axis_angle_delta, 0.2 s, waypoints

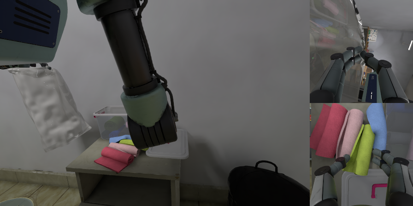R 468 -214 71, 14 38 -91, 99 -10 11, 52, tips 0 -35 145, 12 34 146, -12 34 147. L 481 153 402, -2 -97 -25, -1 -25 97, 0, tips 0 5 147, 12 -6 148, -12 -6 148. Base. Camera -198 -315 388, 97 1 -23, 0 -100 -6

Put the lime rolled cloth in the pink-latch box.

right position: 0.7 0.0 -2.5; rotation: -0.12 -0.23 0.97 0.3; gripper: 5.3; thumb: 0.0 0.0 0.0; index: 0.0 0.0 0.0; middle: 0.0 0.1 0.0
left position: 0.0 0.0 0.0; thumb: 0.0 -2.0 -1.1; index: 0.0 1.5 -0.7; middle: 0.0 1.6 -0.8
base: 0.0 0.0 0.0
